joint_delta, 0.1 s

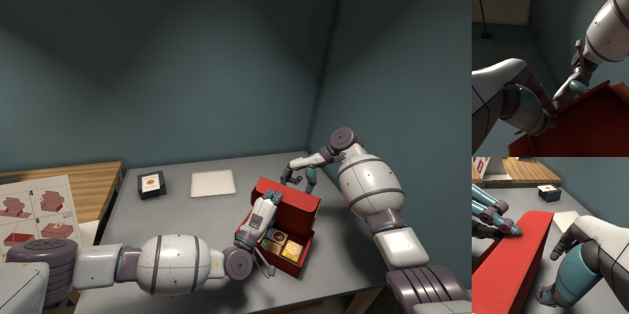R joints 56 19 -18 68 68 -97 -38, 758 -158 187, -30 15 -94, 45 89 0, 38, tips 21 18 154, 21 98 155, 9 54 93. L joints 61 32 -93 101 -77 -62 125, 685 -88 217, 87 -44 -23, -21 11 -97, 0, tips 21 -48 153, 24 -72 157, 9 -56 79. Torso joints 555. Base. Head 5 34. Camera 133 7 754, 83 7 -56, 9 -100 0

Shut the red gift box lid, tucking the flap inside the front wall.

R485502503531502497520501t500500500i500500500m500500501 L496502497497496503508501t500501500i500503499m500501501 B500500500
